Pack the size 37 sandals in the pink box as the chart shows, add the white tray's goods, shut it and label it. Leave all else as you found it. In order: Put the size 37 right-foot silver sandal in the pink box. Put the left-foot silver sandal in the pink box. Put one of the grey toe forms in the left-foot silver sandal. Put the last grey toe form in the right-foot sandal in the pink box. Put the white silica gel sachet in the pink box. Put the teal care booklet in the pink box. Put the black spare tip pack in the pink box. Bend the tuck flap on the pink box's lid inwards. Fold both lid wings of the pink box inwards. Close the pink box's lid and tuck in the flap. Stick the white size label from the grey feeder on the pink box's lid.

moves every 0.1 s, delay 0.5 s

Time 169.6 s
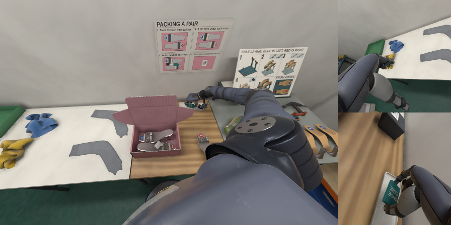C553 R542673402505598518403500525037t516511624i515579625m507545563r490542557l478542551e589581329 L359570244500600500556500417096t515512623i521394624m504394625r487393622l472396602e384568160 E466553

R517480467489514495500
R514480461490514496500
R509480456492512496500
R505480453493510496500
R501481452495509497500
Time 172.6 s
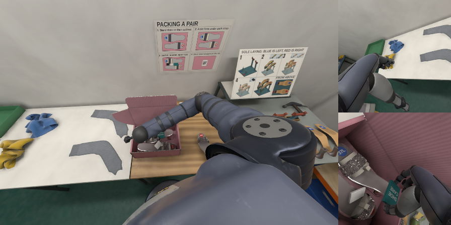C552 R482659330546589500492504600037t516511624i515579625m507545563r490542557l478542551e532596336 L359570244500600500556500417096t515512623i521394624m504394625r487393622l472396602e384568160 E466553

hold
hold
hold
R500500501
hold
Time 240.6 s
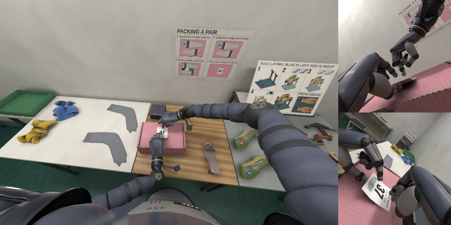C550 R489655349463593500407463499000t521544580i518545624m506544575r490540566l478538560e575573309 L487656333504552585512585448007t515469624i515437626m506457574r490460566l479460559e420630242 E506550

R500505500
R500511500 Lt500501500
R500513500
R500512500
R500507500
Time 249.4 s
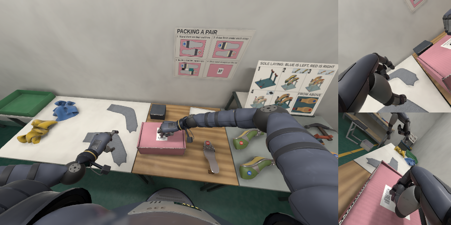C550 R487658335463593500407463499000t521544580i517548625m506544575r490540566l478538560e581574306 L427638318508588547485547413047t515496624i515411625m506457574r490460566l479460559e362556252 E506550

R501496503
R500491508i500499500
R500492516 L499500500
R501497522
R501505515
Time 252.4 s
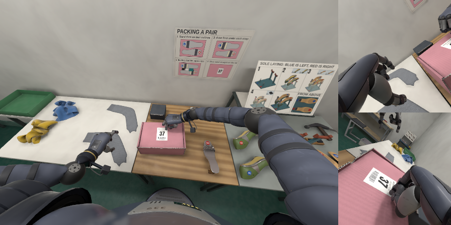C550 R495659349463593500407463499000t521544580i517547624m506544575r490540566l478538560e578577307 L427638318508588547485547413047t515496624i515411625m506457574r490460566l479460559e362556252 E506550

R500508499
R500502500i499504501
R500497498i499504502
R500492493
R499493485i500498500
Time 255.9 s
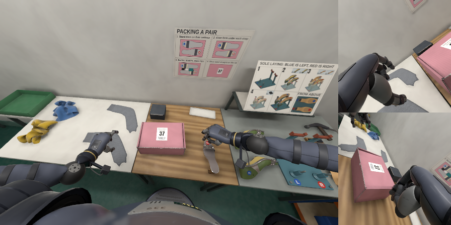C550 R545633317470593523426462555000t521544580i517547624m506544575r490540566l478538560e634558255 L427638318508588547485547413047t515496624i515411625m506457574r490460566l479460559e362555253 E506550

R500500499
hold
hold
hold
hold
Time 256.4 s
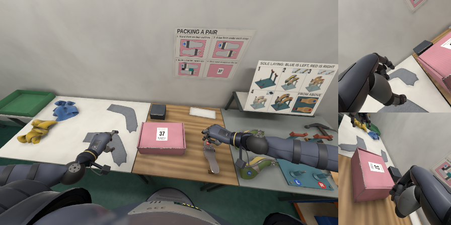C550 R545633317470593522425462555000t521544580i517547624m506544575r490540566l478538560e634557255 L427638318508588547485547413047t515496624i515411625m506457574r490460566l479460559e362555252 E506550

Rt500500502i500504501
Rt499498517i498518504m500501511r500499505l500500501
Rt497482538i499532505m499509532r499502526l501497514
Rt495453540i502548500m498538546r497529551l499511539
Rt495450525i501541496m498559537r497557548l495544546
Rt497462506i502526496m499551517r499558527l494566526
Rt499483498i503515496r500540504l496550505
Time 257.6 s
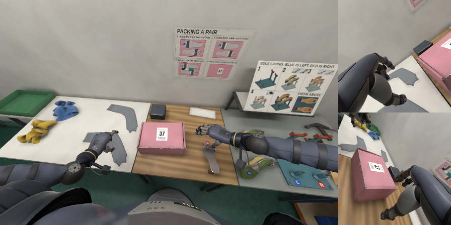C550 R545633317470593522425462555096t515491624i519602625m504603625r488599623l472595606e634557255 L427638318508588547485547413047t515496624i515411625m506457574r490460566l479460559e362555252 E506550

hold
hold
hold
hold
hold
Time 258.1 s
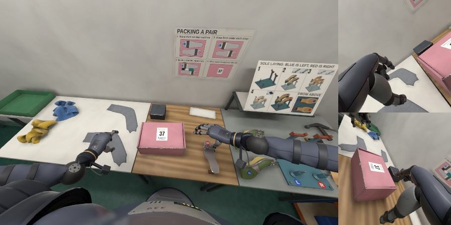C550 R545633317470593522425462555096t515488623i521606624m504606625r488607622l472603603e634557255 L427638318508588547485547413047t515496624i515411625m506457574r490460566l479460559e362555252 E506550

hold
hold
hold
hold
hold
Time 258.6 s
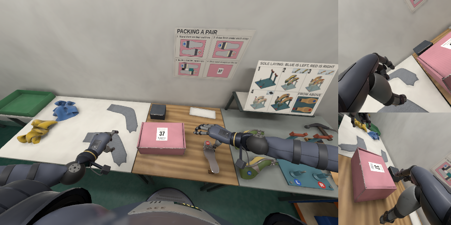C550 R545633317470593522425462555096t515488623i521606624m503606625r488607622l472603603e634557255 L427638318508588547485547413047t515496624i515411625m506457574r490460566l479460559e362555252 E506550

hold
hold
hold
hold
hold
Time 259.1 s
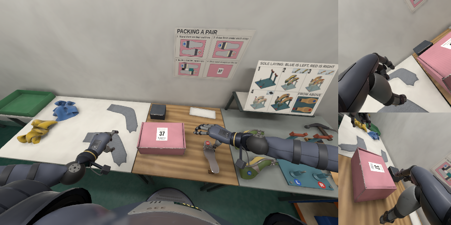C550 R545633317470593522425462555096t515488623i521606624m504606625r488607622l472603603e634557255 L427638318508588547485547413047t515496624i515411625m506457574r490460566l479460559e362555252 E506550

done
